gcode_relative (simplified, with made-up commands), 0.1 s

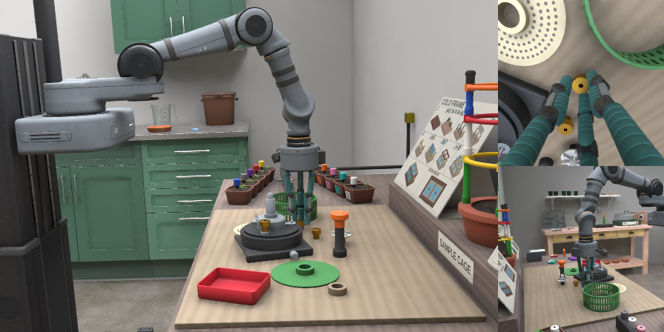R 588 136 44, 0 0 -100, 11 99 0, 24. Base. Camera 514 -1223 439, -4 98 -18, 100 4 -4

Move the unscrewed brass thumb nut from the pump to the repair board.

G91 G1 X0.0 Y0.0 Z0.0 A0.0 B0.0 C0.0 S19.3
